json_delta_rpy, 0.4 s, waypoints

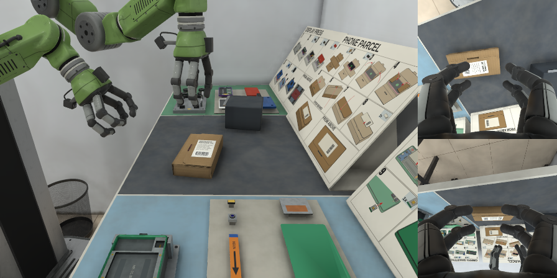R 361 -17 910, 62 0 -79, 0 100 0, 42, tips 19 -29 130, 18 29 131, -18 29 130, -18 -29 130. L 517 51 969, 0 0 -100, 17 99 0, 59, tips 18 38 146, 18 -38 146, -18 -38 146, -18 37 147. Base. Camera 673 -588 1160, -17 89 -42, 98 18 -2

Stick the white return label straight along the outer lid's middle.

{"done": true}
